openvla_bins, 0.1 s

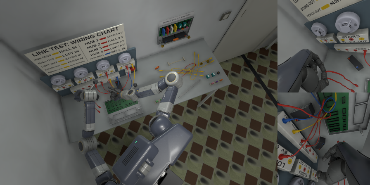R -221 -22 1335, -87 -45 20, -10 56 82, 16, tips 15 25 124, 15 69 125, 6 43 74, -10 40 66, -22 39 59. L -374 36 1214, 3 36 93, 91 38 -17, 0, tips 17 -39 107, 19 -52 108, 6 -45 62, -10 -43 56, -22 -42 51. Base. Camera 1474, -3 -36 -93

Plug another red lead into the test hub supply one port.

128 128 128 128 128 128 42 128 128 128 128 128 128 128 128 128 128 128 128 128 128 128 128 128 128 128 128 128 1 128 128 128 128 128 128 128 128 128 128 128 128 128 128 128 128 128 128
